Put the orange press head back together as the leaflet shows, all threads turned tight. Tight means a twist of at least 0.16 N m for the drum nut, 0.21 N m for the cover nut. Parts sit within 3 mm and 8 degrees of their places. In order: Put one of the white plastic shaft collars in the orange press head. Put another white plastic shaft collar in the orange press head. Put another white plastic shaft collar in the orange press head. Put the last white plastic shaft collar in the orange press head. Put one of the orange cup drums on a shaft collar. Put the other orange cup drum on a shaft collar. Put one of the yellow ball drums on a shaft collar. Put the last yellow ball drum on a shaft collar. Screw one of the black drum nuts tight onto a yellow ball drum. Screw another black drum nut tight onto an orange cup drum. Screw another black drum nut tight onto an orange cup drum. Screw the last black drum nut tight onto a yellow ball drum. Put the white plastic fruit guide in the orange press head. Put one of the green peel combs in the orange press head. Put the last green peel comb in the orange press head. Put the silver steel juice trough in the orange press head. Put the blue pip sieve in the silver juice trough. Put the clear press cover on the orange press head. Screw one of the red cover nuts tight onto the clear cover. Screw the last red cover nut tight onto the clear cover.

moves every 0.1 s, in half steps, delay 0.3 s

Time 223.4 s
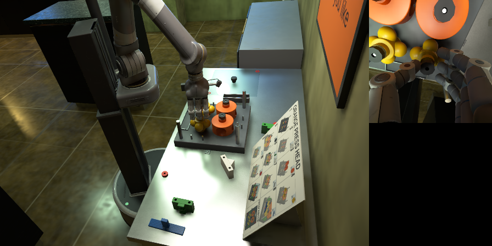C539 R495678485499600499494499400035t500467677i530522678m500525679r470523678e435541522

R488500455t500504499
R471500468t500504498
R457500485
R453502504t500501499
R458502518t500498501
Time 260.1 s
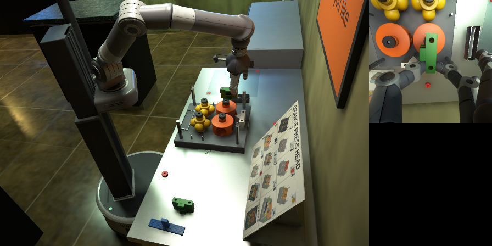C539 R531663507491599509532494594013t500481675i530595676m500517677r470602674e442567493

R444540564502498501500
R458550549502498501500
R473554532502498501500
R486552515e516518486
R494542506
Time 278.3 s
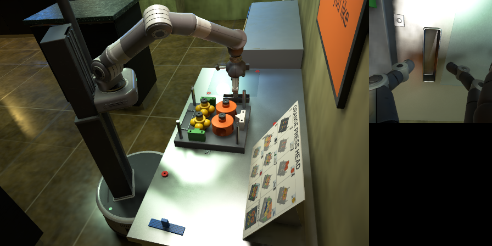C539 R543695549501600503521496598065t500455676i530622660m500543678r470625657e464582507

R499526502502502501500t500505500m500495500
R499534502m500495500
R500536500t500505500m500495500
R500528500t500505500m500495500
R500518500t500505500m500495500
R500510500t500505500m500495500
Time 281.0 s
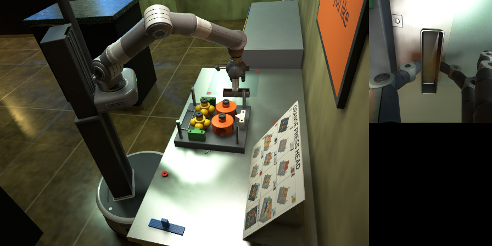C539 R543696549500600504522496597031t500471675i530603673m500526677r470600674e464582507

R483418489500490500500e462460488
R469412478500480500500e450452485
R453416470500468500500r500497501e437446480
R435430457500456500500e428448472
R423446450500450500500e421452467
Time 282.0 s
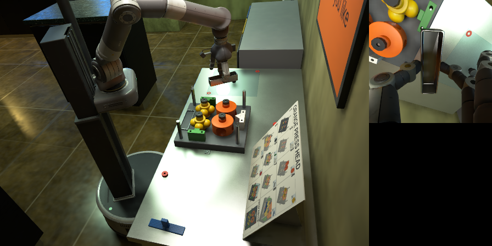C539 R518664533500600504466496594031t500471675i530603673m500526677r470595676e432558498

R413508443499444502500e422482482
R413516443501444503500e426484487
R415526444502442501500
R421544448500448500500
R432560455499456502500
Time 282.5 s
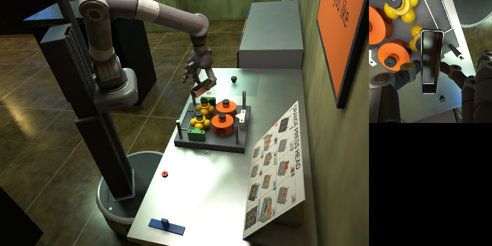C539 R496665519498600503425497566031t500471675i530603673m500526677r470595676e409552492

R453566470499468502500
R473568483500482500500
R486560492500492500500
R495546497
R497526501499500502500
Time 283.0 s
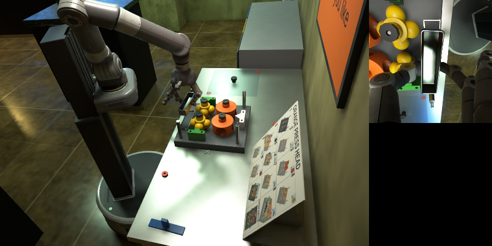C539 R478680507497600503404496529031t500471675i530603673m500526677r470595676e401556483

hold
R500498500
hold
hold
hold
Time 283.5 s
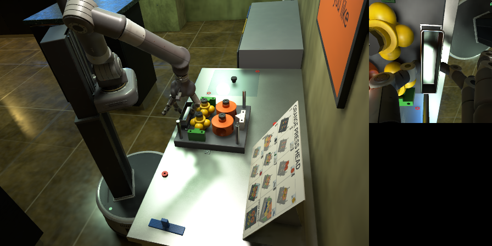C539 R477689506496600503404496527031t500471675i530603673m500526677r470595676e405558481

R496500500500500488500
R493504500500500477500
R488504500498502473500
R491504499499502476500
R494512501501500484500
R497520501
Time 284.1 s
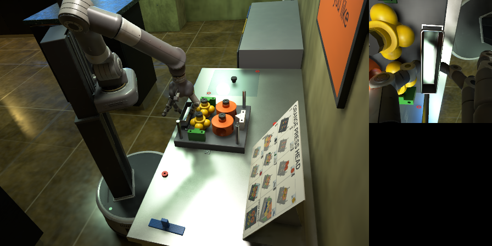C539 R476689506508600502404507527031t500471675i530603673m500526677r470595676e398555484

R500516496
R499506494
R498502499494500501500
R501504503491500504500
R500504504493500503500
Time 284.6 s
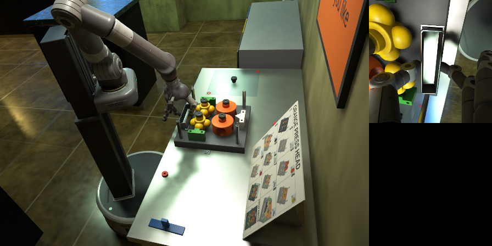C539 R475693506517598502405516528031t500471675i530603673m500526677r470595676e396554484

R494500501496500502500
R500500500501500513500
R508506498507500523500
R511508497507500526500
R508506498505500522500
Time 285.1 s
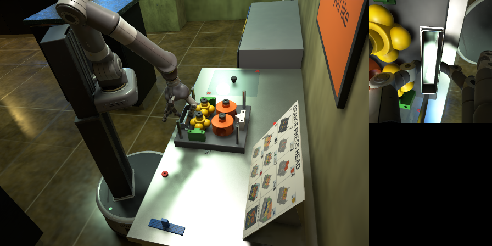C539 R475693506514599497405515527031t500471675i530603673m500525678r470595676e401554486

R504504500504500512500
R503502499
hold
hold
Rt500520493i500504498m500469487
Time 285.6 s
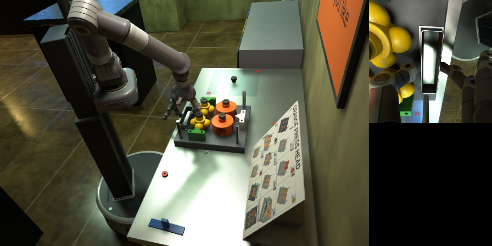C539 R476695506497600503404496527031t500471675i530603673m500526678r470595676e409561479

Rt500507498i500501499m500489497
Rt500499500i500501500m500501500
Rt500498500i500499501m500502500
R500498500t500497500i500496503m500502500
R500494500t500496500m500503500
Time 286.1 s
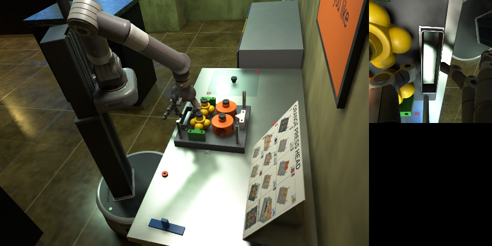C539 R476695506497600503404496527033t500471675i530604673m500526678r470595676e409561479

R500478500t500493500i500510493m500506500r500514493
R500464500t500496500i500510493r500520489
R499474502i500518487r500522486
Ri500513491r500516489
R500500500r500511491
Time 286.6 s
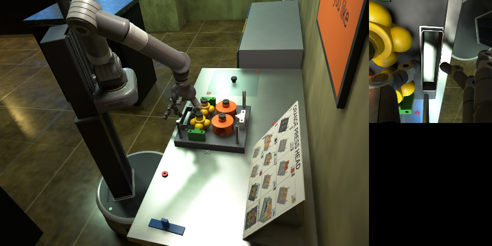C539 R477692506497600503404496527044t500465676i530603673m500532678r470601673e406558481

Ri500514488r500507494
R500496500t500504500i500511491m500496500r500503497
R501480498t500503500i500508493m500494499
R500458496500502500500t500512497i500503498m500481495r500502499
R497438486500506500500t500502500i500503497m500496499r500504496e461482518
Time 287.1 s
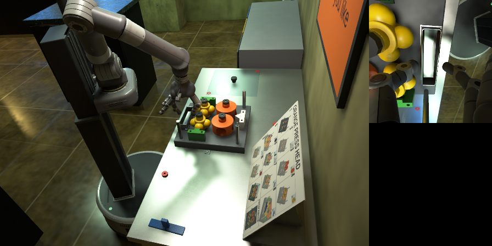C539 R476689506497600503404496527048t500464676i530618663m500535678r470620661e405558481

R495430471499510502500t500510498i500500499m500486496r500501499e451480519
R492438445499520502500t500497502i500503497m500508503r500504497e451484519
R489448423502528501500t500497501e454490514
R486466406502532501500m500510503e463496503
R485484399499534502500e478500498
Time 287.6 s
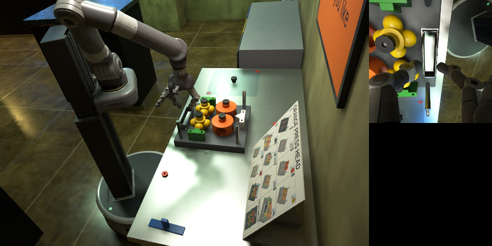C539 R476675501497600502406496533025t500472674i530622659m500521675r470623659e394553487

R485498399499536502500e489504495
R484504401499536502500
R484508398499536502500
R484512398499536502500
R484514401499534502500
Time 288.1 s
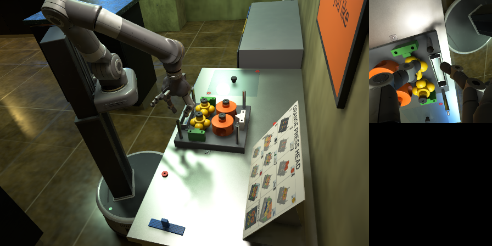C539 R472669475497600504421495561038t500468676i530624657m500530678r470623658e387554486

R486512402499534502500
R484512401500536500500
R485514399498536499500
R485514399497534501500e503532462
R484512401499534502500e504536460
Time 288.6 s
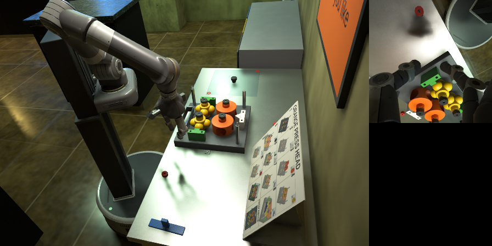C539 R467672446497600506447493584039t500468676i530624657m500530678r470623658e387560476

R484514401499536502500e509538463
R484514401499536502500
R484514401500536500500
R485514399498534499500
R484516401497534501500
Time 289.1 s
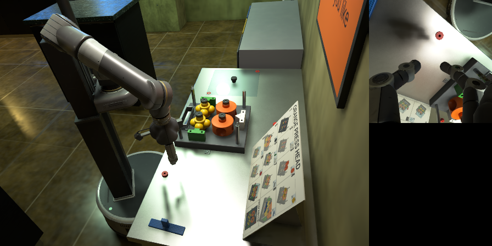C539 R463676418499600507479493597039t500468676i530624657m500530678r470623658e390571465

R487518404499534502500
R487522404500534500500e522562462
R486528409498532499500e521566463
R488534422497528501500e524562470
R492536441497522501500
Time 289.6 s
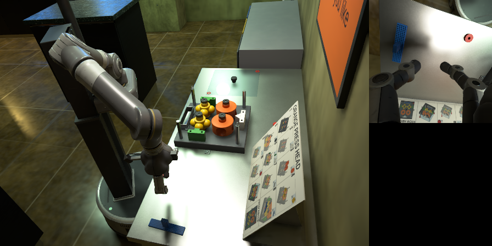C539 R458680390501600508513492599039t500468676i530624657m500530678r470623658e396586455

R496536462497514501500
R497534479
R500520493498502499500
hold
hold
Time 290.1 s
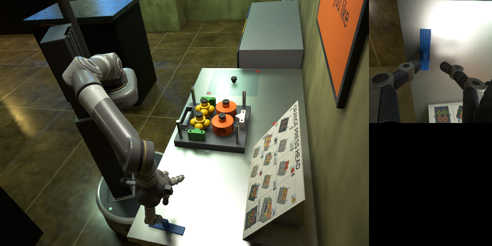C539 R455690373502600508533492594039t500468676i530624657m500530678r470623658e401600448

hold
hold
R501512498t500504500m500495500
R499524497500498500500
R501532498t500504500m500495500
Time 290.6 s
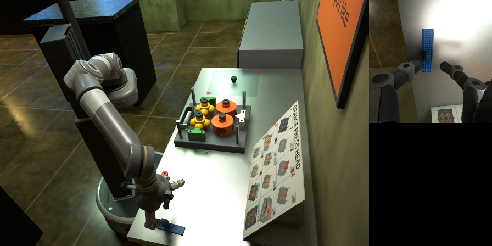C539 R456692373503600507534492594039t500468676i530624657m500530678r470623658e401600448

R501530498t500504500m500495500
R500524500t500504500m500495500
R500516500t500504500m500495500
R500508500t500504501m500495500
Rt500504501m500495500
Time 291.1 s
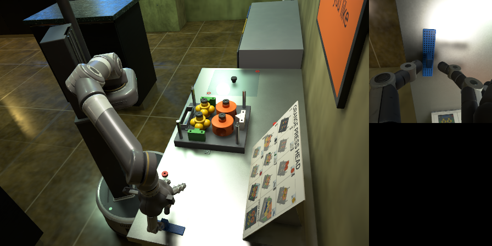C539 R456699372502600508533492594028t500473675i530624657m500524678r470623658e402604447

R499500502t500504500m500495500
Rt500506500m500495500
Rt500506500m500495500
R500500500t500505500m500495500
Rt500501500m500498500
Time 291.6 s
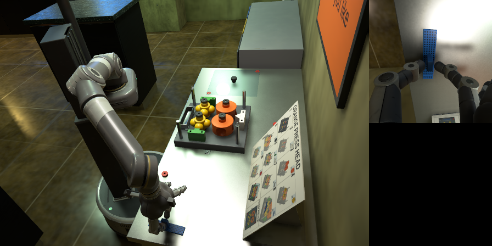C539 R456700372503600507533492594015t500478676i530624657m500517678r470623658e402605447

Rt500509496i500497503m500485493r500499500
R500492500t500519491i500493506m500470484r500496503
R500484500t500527486m500461476r500493506
R500472500i500492506r500493505
R500466500i500492506m500462477r500494504
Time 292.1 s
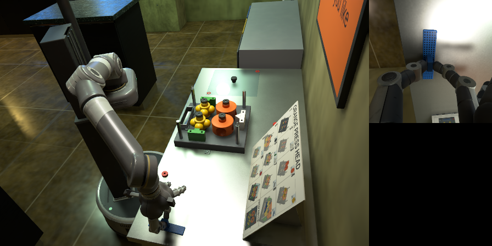C539 R456700372503600507533492594006t500483676i530622659m500512678r470619662e402604447

R500468500i500492506r500495504
R499478502i500492505r500492505
R500488500i500492505r500492505
Ri500492505r500495503
Ri500492505r500496502
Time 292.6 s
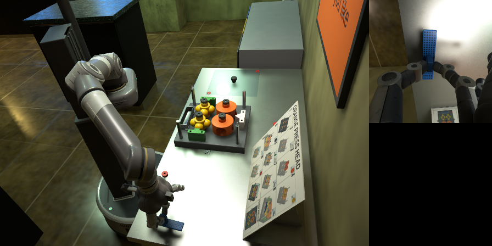C539 R456692372503600507533492594005t500484675i530610668m500512677r470609669e402601448

Ri500492504r500496502
R499496502
R501478506500498500500r500496502
R503458514500496500500i500496502
R505448536500488500500e479454518
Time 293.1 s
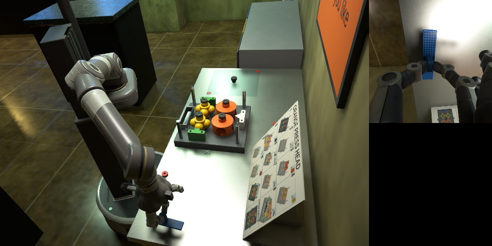C539 R456692372503600507533492594005t500484675i530598675m500512677r470601674e402600448

R508448559500478500500i500497501r500498501
R511452580500472500500
R514458594502468501500
R516466599502466501500
R516472599502466501500e478444538
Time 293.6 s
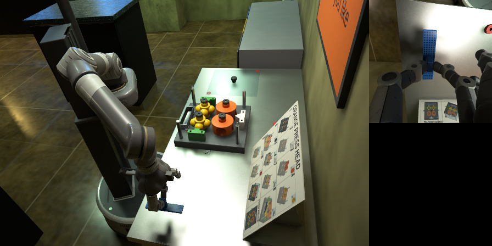C539 R457679385502600507518493598005t500484675i530594676m500512677r470598675e396586455

R515476601502466501500e481452538
R516478602502464501500e485454540
R516478602502464501500
R516478602502464501500
R516478602503464502500
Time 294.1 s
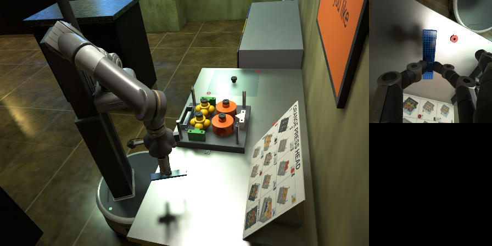C539 R462671413498600506485493599005t500484675i530594676m500512677r470598675e390570467

R516478602502464501500
R517480600503466499500e493468538
R515480601502466501500e494472536
R515480601502464501500
R516478602502464501500
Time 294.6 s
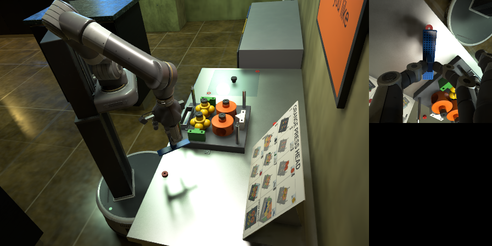C539 R467666442495600505452493587005t500484675i530594676m500512677r470598675e389558479

R516478602502464501500e501478536
R519482602502466501500e496488518
R519486602502466501500e497500501
R518488603503464502500e499506490
R515494601502464501500e502506489
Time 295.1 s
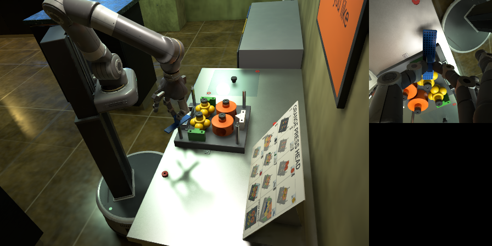C539 R471660470493600503425493566005t500484675i530594676m500512677r470598675e389551490

R513504600501464498500e510508487
R512526595503468499500e522522464
R513546581502472501500e539528461
R510560556502480501500e544522471
R505564534500488500500e540518478
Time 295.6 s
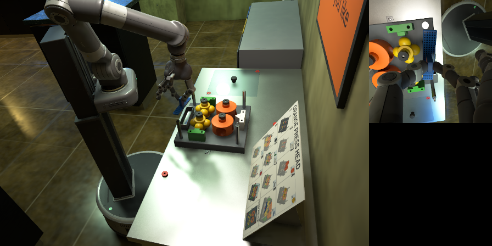C539 R475661498491600500407492537005t500484675i530594676m500512677r470598675e391553486

R500556514
R501544503
R500524500
R500506500501500498500
hold
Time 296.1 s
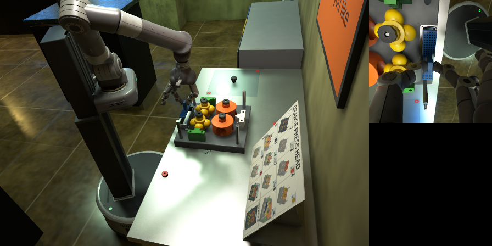C539 R477677507491600499404491526005t500484675i530594676m500512677r470598675e402558480

hold
R496502500501500491500
R490504501499500483500
R487504499498502480500
R490506501498502480500
